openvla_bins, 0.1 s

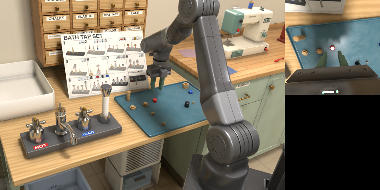R 67 -32 1408, -9 86 51, 85 -19 48, 35. Camera 760, 9 -86 -51

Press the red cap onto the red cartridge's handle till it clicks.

127 134 132 128 128 128 81
